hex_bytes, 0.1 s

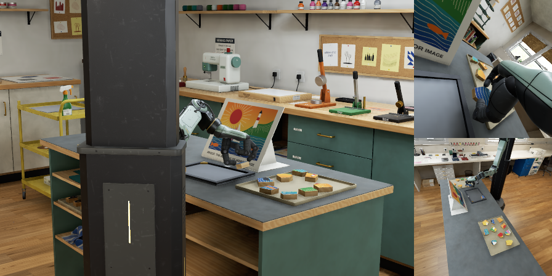R 133 532 2176, 24 96 -16, 97 -23 5, 24, tips 22 27 129, 23 85 131, 8 54 78, -13 51 69. Base. Camera 599, 0 20 98, 100 0 0

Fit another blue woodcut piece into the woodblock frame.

86B76A7C880D861675EDF7FC80D8008007F47F480080080080080E7F2800800800
